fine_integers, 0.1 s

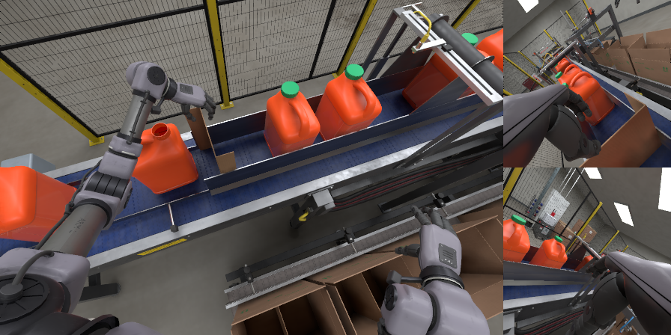R 461 -302 922, 43 0 -90, 90 0 43, 96, tips 15 -12 123, 26 105 124, 5 106 125, -16 106 122, -40 102 103. L 567 392 866, 5 -7 -100, -59 81 -8, 43, tips 15 -18 125, 23 -75 126, 5 -76 125, -13 -76 122, -34 -75 109. Base. Head 26 66. Camera 214 26 1498, 37 18 -91, 43 -90 0
46052,-30163,92205,19762,19771,4455,9600,1507,-1210,12305,2592,10548,12442,500,10637,12530,-1611,10624,12172,-3973,10206,10316,56672,39216,86642,-9654,29609,-1198,4299,1496,-1768,12452,2303,-7529,12558,500,-7605,12510,-1339,-7625,12178,-3401,-7536,10909,0,0,0,4499,11511

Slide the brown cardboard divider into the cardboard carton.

46035,-30175,92201,19762,19772,4451,9600,1499,-1201,12307,2592,10539,12445,500,10631,12533,-1610,10615,12175,-3972,10200,10320,56805,39170,84142,-9652,29610,-1202,3413,1497,-2268,12452,2203,-7029,12558,500,-7105,12510,-1339,-7125,12178,-3301,-7136,10909,8,-25,-1,4508,11508
